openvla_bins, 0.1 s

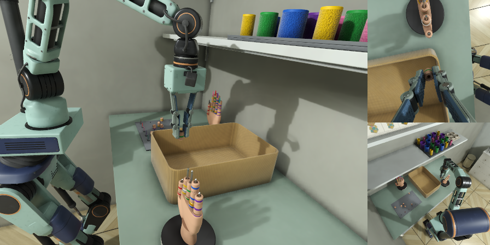R -8 22 615, -7 92 40, -91 11 -41, 18. Base. Camera 531, 6 -92 -39

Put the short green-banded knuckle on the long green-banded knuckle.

133 135 108 128 132 130 0 128 128 128
